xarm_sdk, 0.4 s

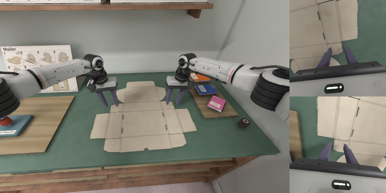R 615 -183 43, -1 9 -100, -4 100 9, 50. L 600 171 51, 0 -9 -100, -4 100 -9, 50. Base. Camera 153 -3 539, 72 -3 -69, -3 -100 0
right.set_servo_cartesian([615.0, -182.9, 42.9, 175.0, -0.1, -177.5])
right.set_gripper_position(334)
left.set_servo_cartesian([599.8, 170.6, 51.4, -174.9, -0.5, -177.8])
left.set_gripper_position(335)
base.move(0.0, 0.0, 0.0)

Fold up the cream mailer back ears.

right.set_servo_cartesian([614.7, -182.9, 43.4, 175.0, 0.1, -177.5])
left.set_servo_cartesian([599.4, 170.5, 43.2, -174.9, -0.1, -177.8])
